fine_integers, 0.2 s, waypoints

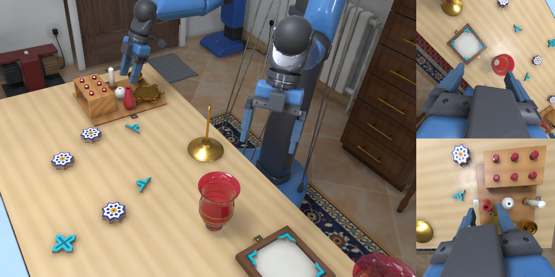R 527 -174 139, 34 5 -94, 13 -99 0, 50. L 485 464 314, 26 22 -94, 64 -77 0, 94. Base. Camera 972 897 843, -46 -61 -64, -83 55 7
52690,-17389,13906,-30634,-2006,-5413,5006,48518,46397,31431,-28001,-10203,-4986,9400,0,0,0

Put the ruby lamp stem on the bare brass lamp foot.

52772,-17319,11408,-30635,-2007,-5415,5005,48515,46394,31433,-28001,-10203,-4986,9400,2,-6,0
